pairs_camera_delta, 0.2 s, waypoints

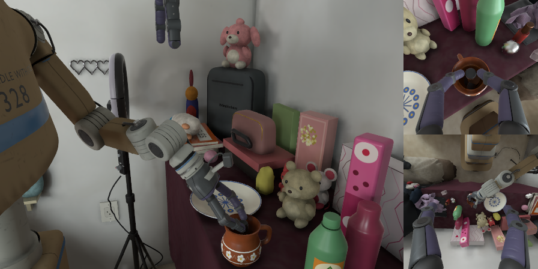R -55 -154 469, 0 94 34, -25 -33 91, 126, tips 0 -74 146, 0 74 147. L 84 185 649, 67 74 10, -23 33 -92, 24, tips 0 20 146, 0 -20 147. Camera 496, 0 -94 -34

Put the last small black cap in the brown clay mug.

R: position x=+0 y=+0 z=+0 rotation rx=+0.0 ry=+0.0 rz=-0.1 | L: position x=+0 y=+0 z=+0 grip=+5 thumb thumb_x=+0 thumb_y=+2 thumb_z=+0 index index_x=+0 index_y=-3 index_z=+0
